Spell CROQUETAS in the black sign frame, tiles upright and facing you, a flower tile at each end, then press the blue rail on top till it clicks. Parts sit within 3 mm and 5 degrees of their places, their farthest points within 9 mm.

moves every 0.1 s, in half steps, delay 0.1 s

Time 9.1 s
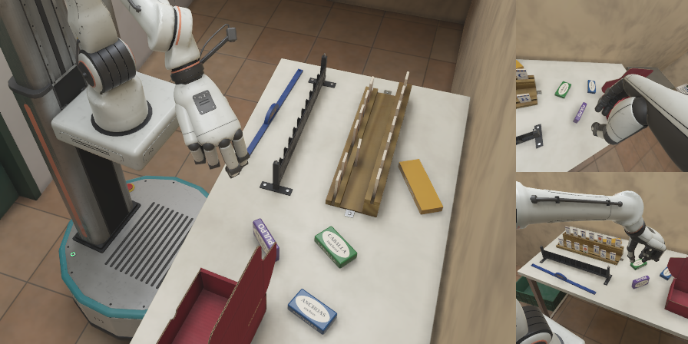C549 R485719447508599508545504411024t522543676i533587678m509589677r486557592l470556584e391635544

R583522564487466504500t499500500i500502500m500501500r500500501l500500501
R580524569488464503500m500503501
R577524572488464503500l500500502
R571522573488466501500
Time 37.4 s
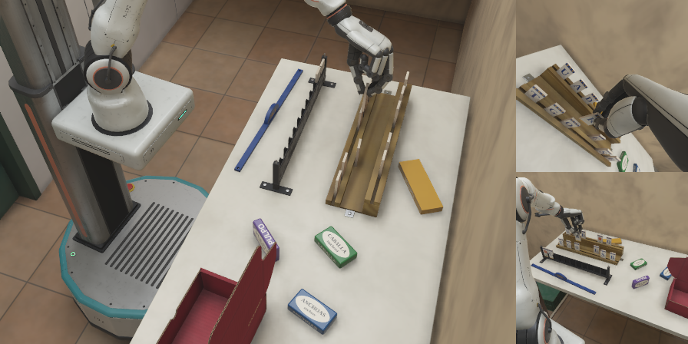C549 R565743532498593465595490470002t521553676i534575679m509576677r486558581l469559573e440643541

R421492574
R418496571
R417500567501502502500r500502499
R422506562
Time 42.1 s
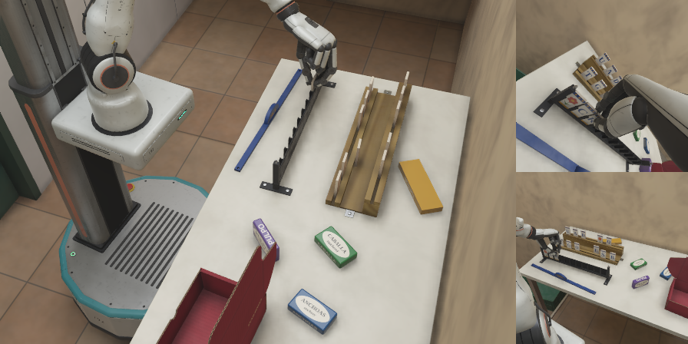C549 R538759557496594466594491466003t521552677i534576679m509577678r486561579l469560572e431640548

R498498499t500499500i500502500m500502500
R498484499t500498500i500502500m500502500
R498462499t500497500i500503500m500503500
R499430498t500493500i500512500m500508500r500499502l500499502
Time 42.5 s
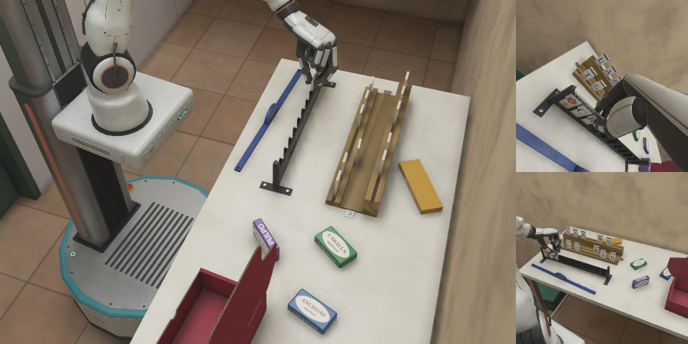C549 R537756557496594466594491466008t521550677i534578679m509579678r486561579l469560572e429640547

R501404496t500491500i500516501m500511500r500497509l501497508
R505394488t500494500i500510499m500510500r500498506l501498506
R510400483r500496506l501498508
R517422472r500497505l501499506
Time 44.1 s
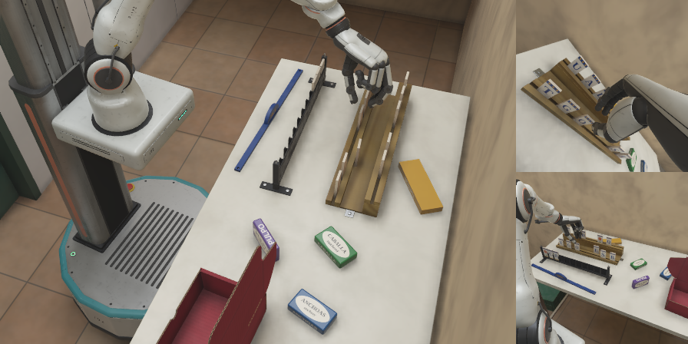C549 R569756531496594465594492468028t521542677i534591678m509591678r486557593l469556584e447647542

R498504501499498498500
hold
hold
hold
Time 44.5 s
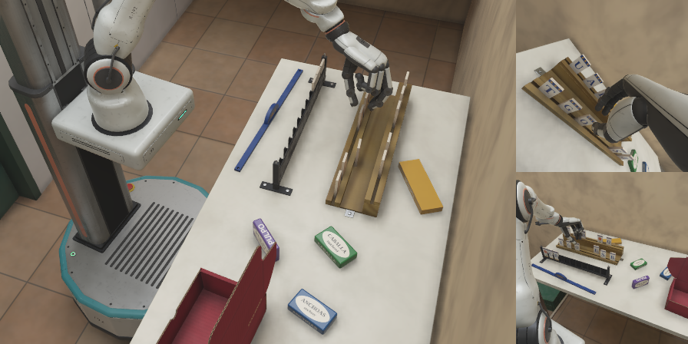C549 R569757531497594465595491469028t521542677i534591678m509591678r486557593l469556584e448648542

R498506499t500506500i500496500m500495500
R498516499498498501500
R498528501i500495500
R496530501t500505500i500495500m500495500
R496524501t500505500i500495500m500495500
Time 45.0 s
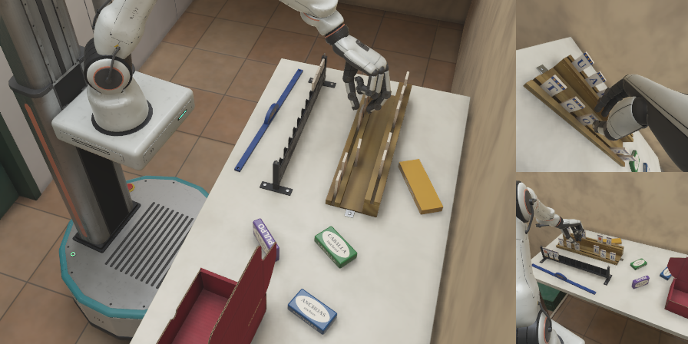C549 R569762531497593464595491470017t521548677i534586678m509586678r486557593l469556584e450649543

R498516499t500505500i500495500m500495500
Rt500505500i500495500m500495500
R498500499t500505500i500495500m500495500
Rt500505500i500495500m500495500
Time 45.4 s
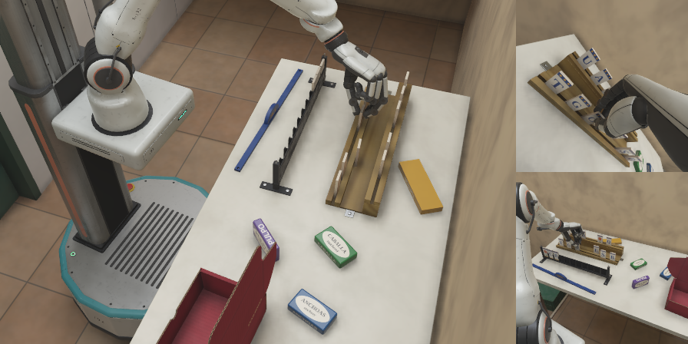C549 R569765531497593464595491470005t521553677i534580678m509580678r486557593l469556584e452650543

Rt500502499i499499500m500499500
R498494499t501508497i499497498m500498498r500500499l501500499
R498488499t501513495i498495498m499495497r500500496l501501496
R498478499t502517494i498493497m499493496
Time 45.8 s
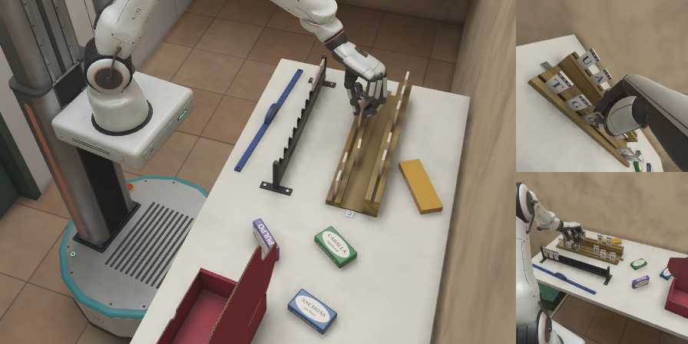C549 R569765531497593464595491470004t521554677i534579678m509579678r486557593l470556584e451650543

R496472499t501515495r500500496l501501496
R492474502r500500496l501501497
R483478505r500500496l500501497
R463478515r500501496l500500497
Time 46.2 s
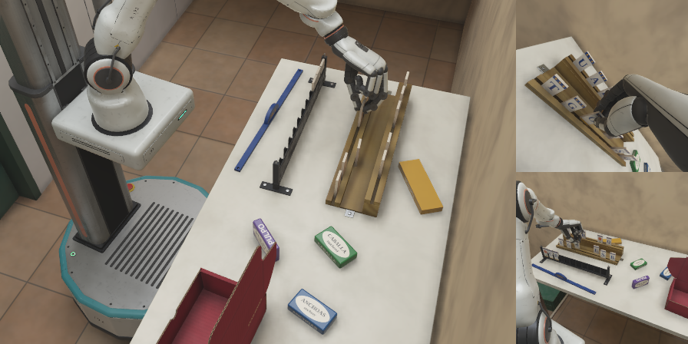C549 R568760532497593464595491470002t521556676i533578678m509579677r486557587l470557579e448648542

R442472523r500501496l500501497
R428458531
R423450535r499501496l500501497
R421448537501502502500
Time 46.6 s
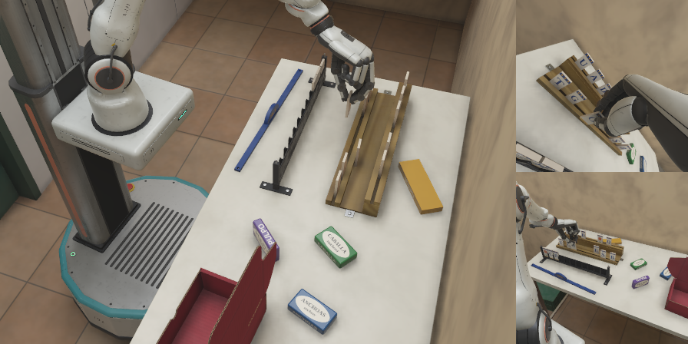C549 R558754536498593464595490470002t521555676i533578678m509578677r486558583l470558575e439643543

R421452537r499502498l500501497
R423468535
R430486530
R450500521r500502499
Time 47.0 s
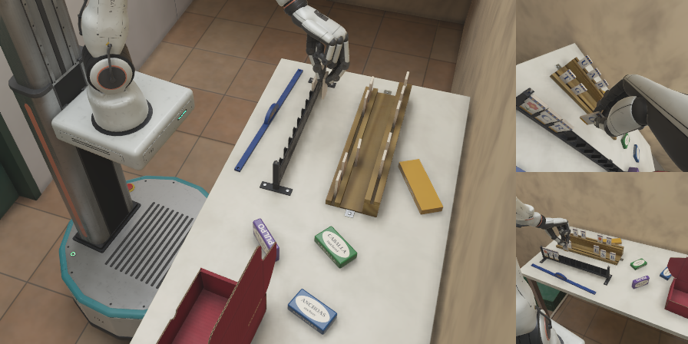C549 R541745544499593464595490469002t521555676i533578678m509578677r486559580l469560573e423637541

R470504511
hold
R496502499
hold
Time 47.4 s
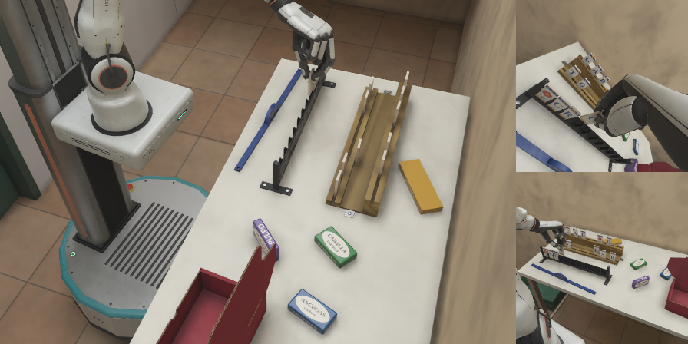C549 R534745547498593464595490469002t521555676i533578678m509578677r486561580l469560572e419636540

hold
hold
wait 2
R498502501
R499506502
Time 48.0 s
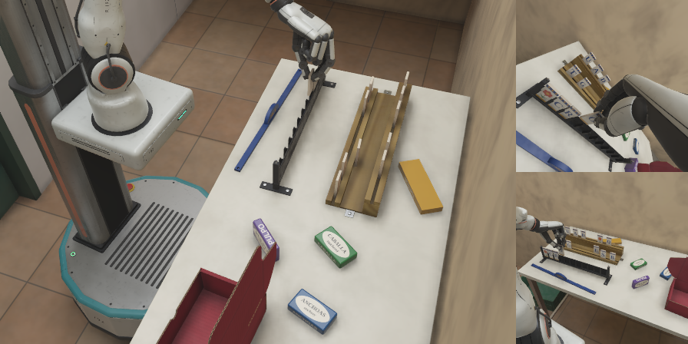C549 R534746547497593464595491469002t521555676i533578678m509578677r486561580l469560572e419636541

R499508502
R498510501
R498510501502498499500
R498508501
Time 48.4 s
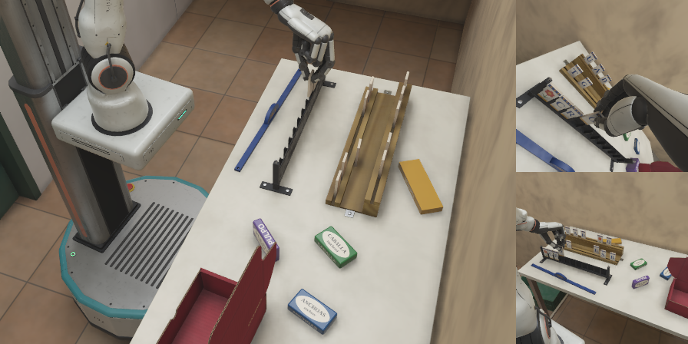C549 R534748548497593464595491469002t521555676i533578678m509578677r486561580l469560572e420636541

R499506498
R501508498
R501508498
R499508498
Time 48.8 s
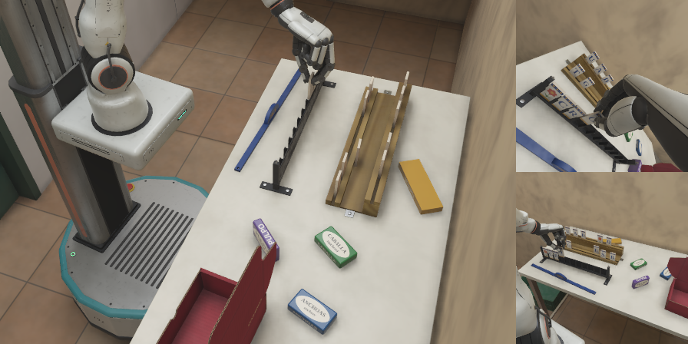C549 R534750548497594465595491470002t521555676i533578678m509578677r486561580l469560572e421637541

R498508499
R496510499
R498510499
R498508499
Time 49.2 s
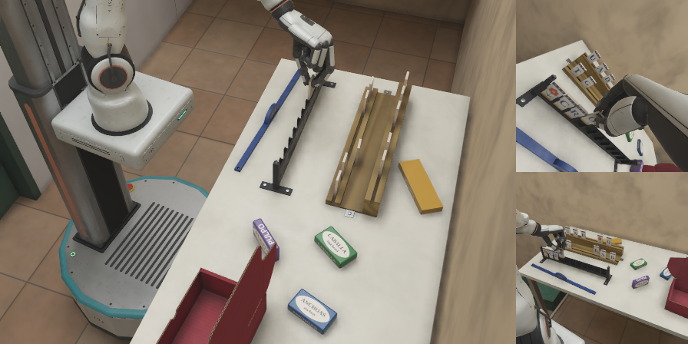C549 R534752548497594465595491470002t521555676i533578678m509578677r486561580l469560572e422637542

R498508499
R498508499
R499508498
R499508498
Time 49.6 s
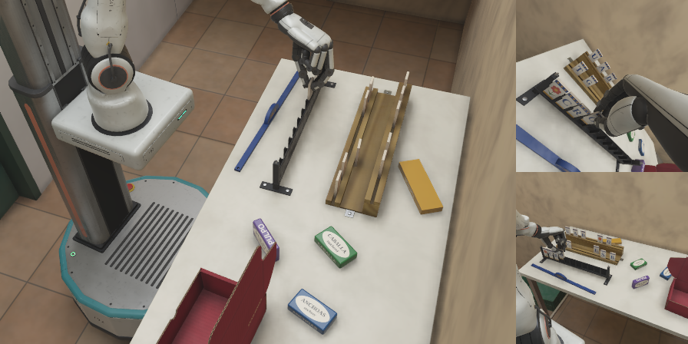C549 R534754548497594465595491470002t521555676i533578678m509578677r486561580l469560572e423637542

R498508499
R498508501
R498510501
R498510499
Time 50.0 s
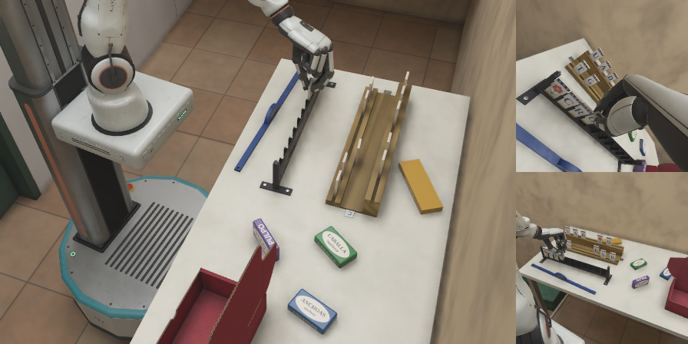C549 R534756548497594465595491470002t521555676i533578678m509578677r486561580l469560572e424638543

R498508499
R499508498
R499508498
R498508499
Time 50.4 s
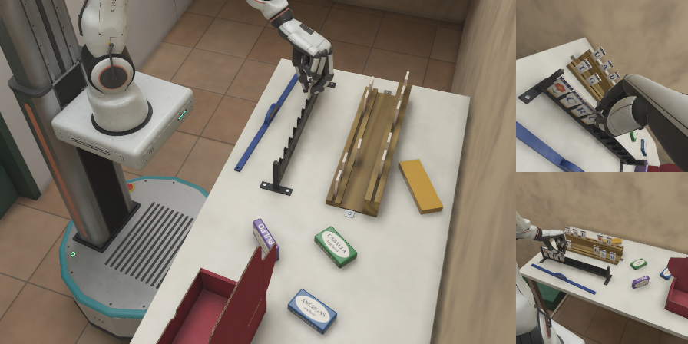C549 R534759548497594465595491470002t521555676i533578678m509578677r486561580l469560572e426638543

R498506499
hold
hold
R498502499t500510496i499495498m500495498
Rt500504499i500498499m500498499
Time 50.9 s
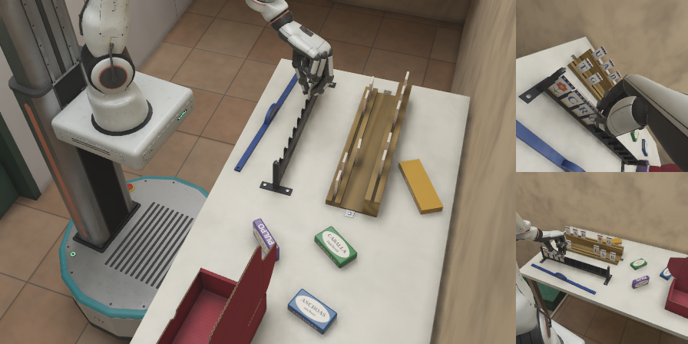C549 R534760548498594465595491470002t521555676i533578678m509578677r486561580l469560572e426638544

R499504498t500499500i500501500m500501500
R499500498t500499500i500502500m500502500
R498488499t500498500i500502500m500502500
R497468497t500498500i500503500m500503500
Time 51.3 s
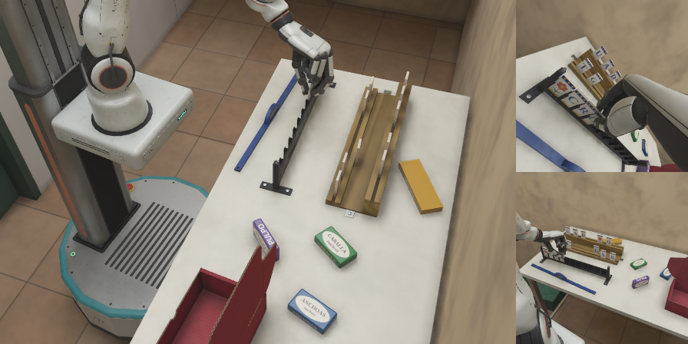C549 R534760548497594465595491470005t520553677i533580678m509580677r486561580l469560572e426638543

R498438494t501494500i500505500m500505500r500499502l500499502
R502414491t501490500i500510500m500510500r500498506
R509404481r500498505l501497507
R518404468r500498509l501498504
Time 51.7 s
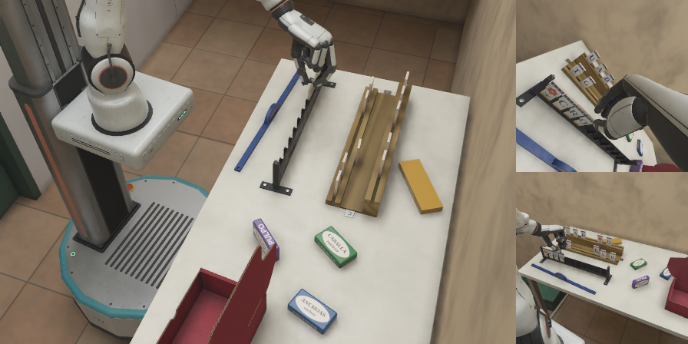C549 R535746547498594465595491470020t521546677i533587678m509588677r486559583l469559574e418636540

R527416449l501498508
R533432434t500499500r500499507
R542450421r500500503l501499506
R547464416r500500503l500500502
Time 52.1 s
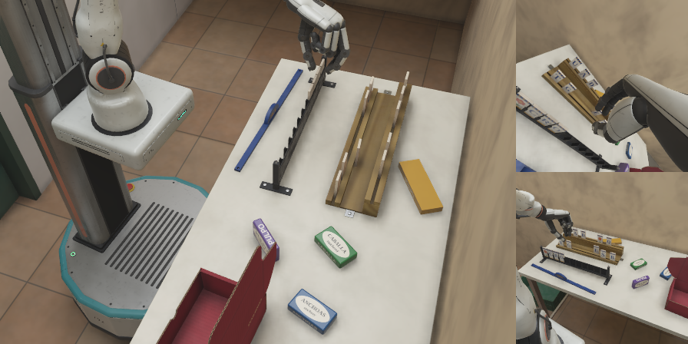C549 R540730537497594465595492470027t521543676i533591678m509591677r486557591l470556582e415635537

R548478412l500500502
R549486409
R547496410
R549502409
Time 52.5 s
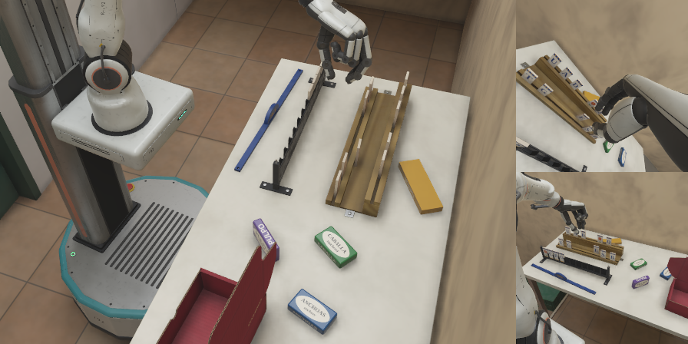C549 R551725518496594466595493470027t521542676i533591678m509591677r486557594l469556585e421636535

R549508409
R550516411
R548524412
R546532414
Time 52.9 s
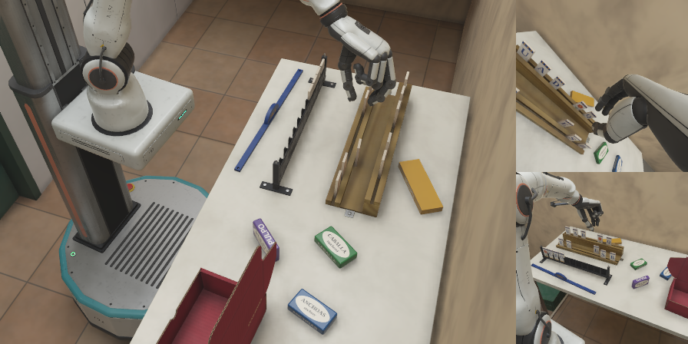C549 R562727499496594466595493470027t521542676i533591678m509591677r486557594l469556585e431639532

R542542421
R538554429
R526562451
R515564471
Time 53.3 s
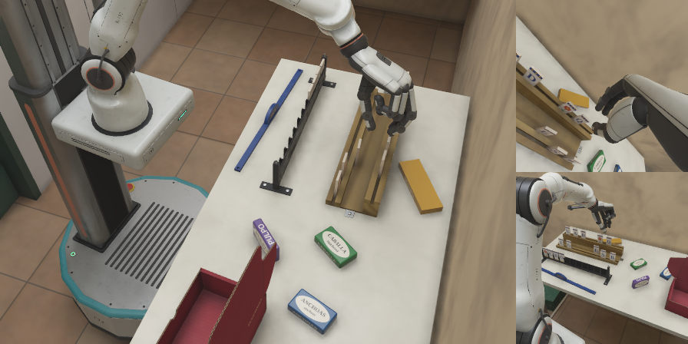C549 R573738480496594466595493470027t521542676i533591678m509591677r486557594l469556585e446646525

R507550488
R501534498
R498516501
hold
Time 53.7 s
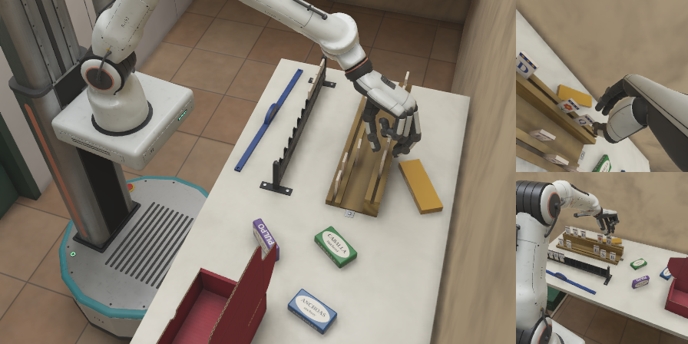C549 R574747478497594465595492470027t521542676i533591678m509591677r486557594l469556585e449648524

R496498501499500498500
hold
R498498501
hold
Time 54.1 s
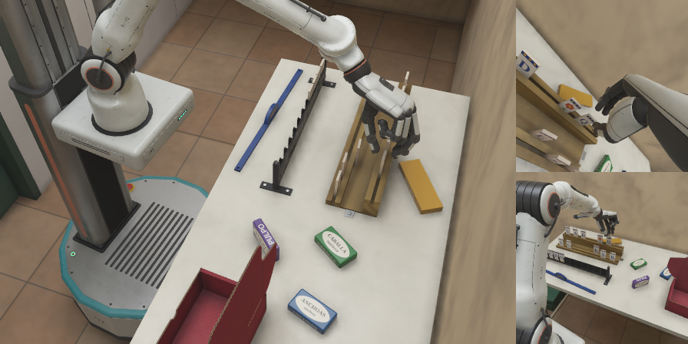C549 R574747478498594465595491470027t521542676i533591678m509591677r486557594l469556585e448648524

hold
hold
R498506499500502500500t500502500i500499500m500498500
R498516499t500505500i500497500m500496500
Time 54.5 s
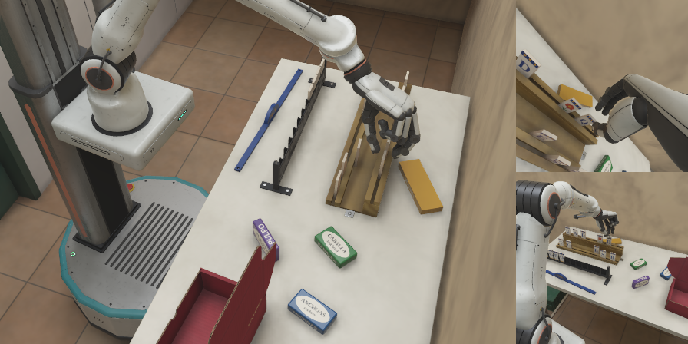C549 R574748478497594465595491469027t521542676i533591678m509591677r486557594l469556585e449648524

R498526501
R498528501t500504500i500496500m500496500
R498524501t500504500i500496500m500496500
R498516499500500500500t500504500m500496500
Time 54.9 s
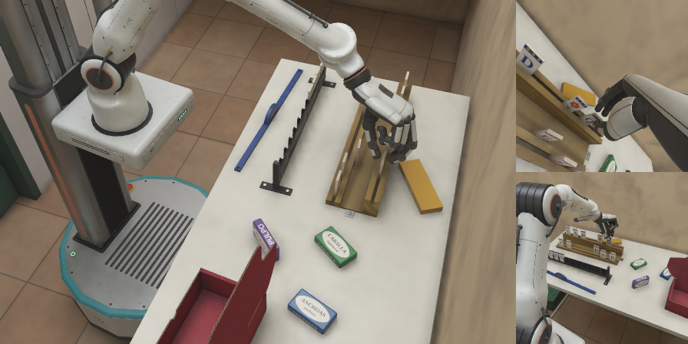C549 R574754478497594465595491469017t521548676i533586678m509586677r486557594l469556585e451650524

R498506499t500504500i500496500m500496500
Rt500504500i500496500m500496500
Rt500504500i500496500m500496500
Rt500504500i500496500m500496500
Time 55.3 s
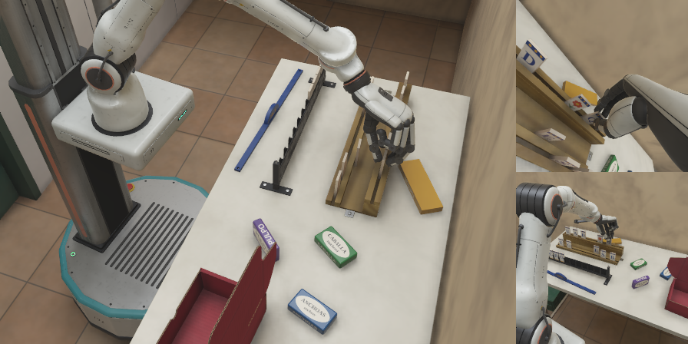C549 R574755478497594465595491469007t522553677i533582678m509581678r486557594l469556585e452650523

R498494499t500504500i500496500m500496500
R498486499t500499500i500496500m500501500
R498476499t500501500i501500500m500499500
R496468501t500507498i500499499m500497499r500500498l501500499
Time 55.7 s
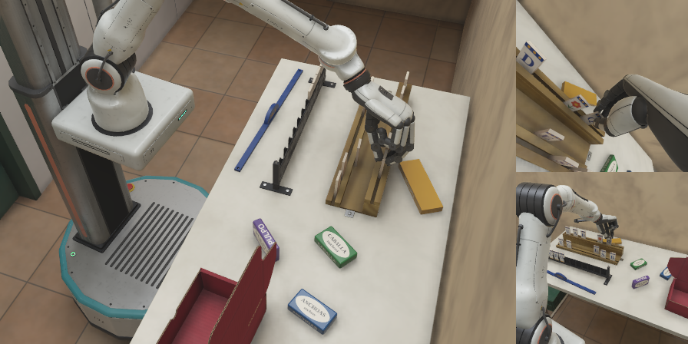C549 R575753478497594465595491469005t522553677i534578678m509580678r486557594l469556585e451650523

R486468510t501514495i499497498m499494497r500500496l501500496
R473470522t501517495i498494498m499493497r500500496
R452472543t501515495i498493498r500500496l501501496
R437474564r500500496l501501496
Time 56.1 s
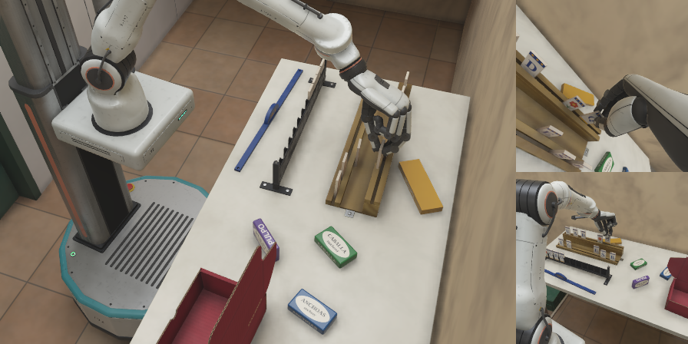C549 R569747483497594465595491469002t522556676i533580678m508579678r486557590l470556581e444645526

R433478579m500493497r500500496
R438484588r500501496l500501497
R441490594r500501496l500501497
R444494597
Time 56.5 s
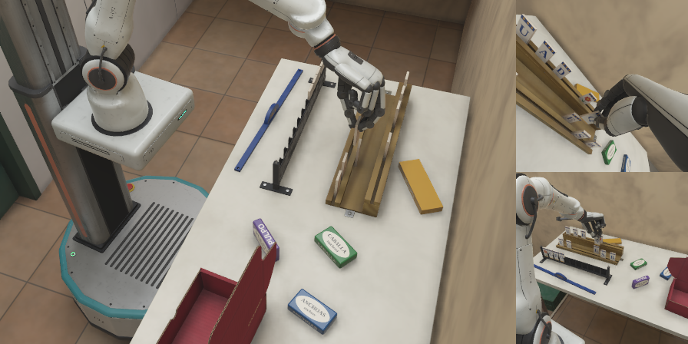C549 R556743501498593464595490469002t522556676i533579678m509579678r486558585l470558577e430639532

R445496599r499501496l500501497
R444500597
R441504594
R438506590r500502498l500501498
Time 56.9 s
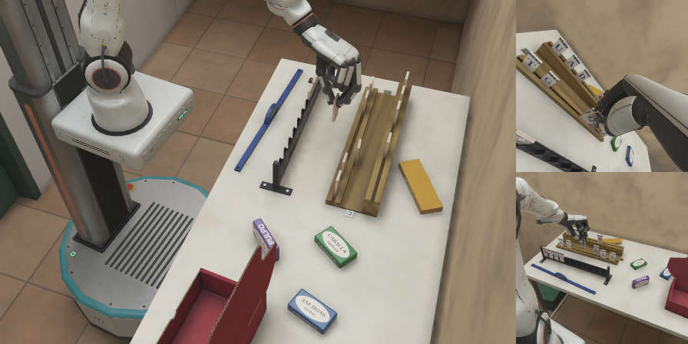C549 R544743522498593464595490469002t522556676i533579678m509579678r486559581l469559574e421636536

R436508581
R438510566
R452510543
R471508523
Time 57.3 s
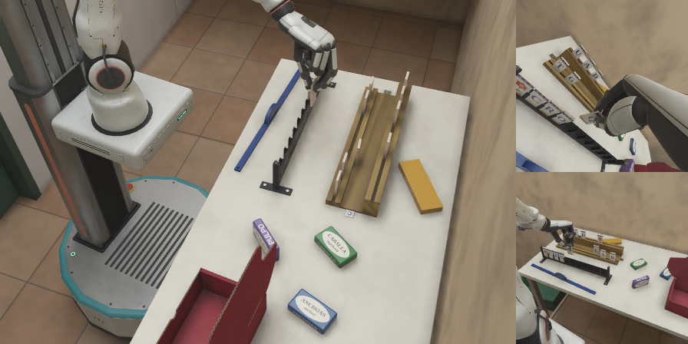C549 R533744536498593464595490469002t522556676i533579678m509579678r486560580l469560572e415635537

R486508510
hold
hold
hold
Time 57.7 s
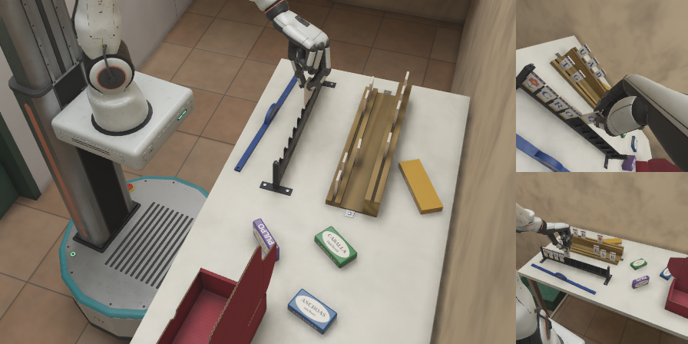C549 R530745538497593464595491469002t522556676i533579678m509579678r486560580l469560572e414635537

hold
hold
hold
R498502499
R498506499501498502500
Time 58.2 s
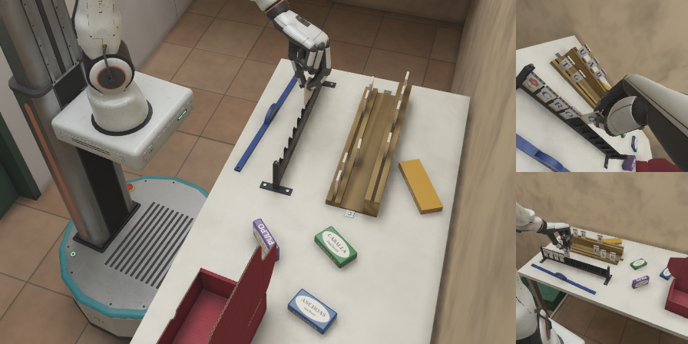C549 R530746538497594465595491469002t522556676i533579678m509579678r486560580l469560572e414635537

R498510499501496502500
R498510501502496501500
R496508501
R498506499500498500500
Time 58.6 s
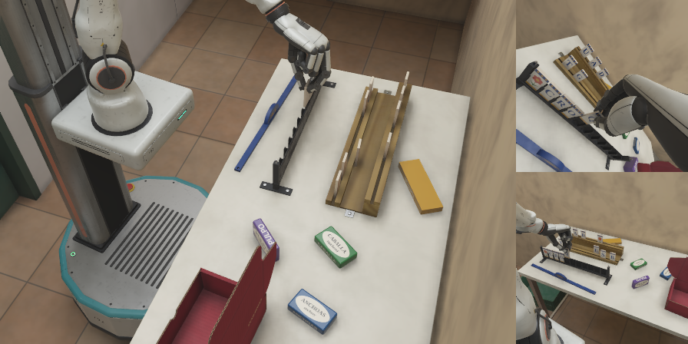C549 R530748538497594465595493471002t522556676i533579678m509579678r486560580l469560572e414635537

R501508498
R501508498
R499508498
R498508499
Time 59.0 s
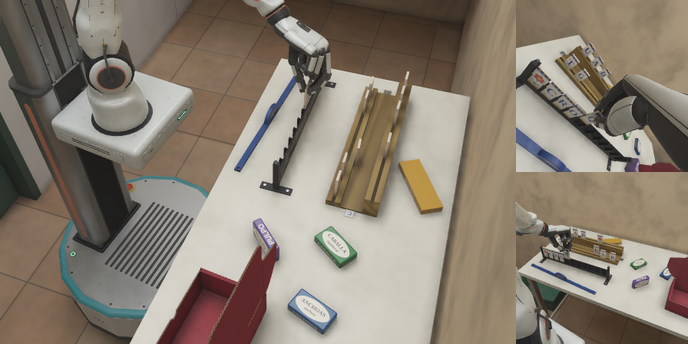C549 R531750538497594465596493472002t521556676i533579678m509579678r486560580l469560572e416635538

R498508499
R498508499
R498510499
R498510499
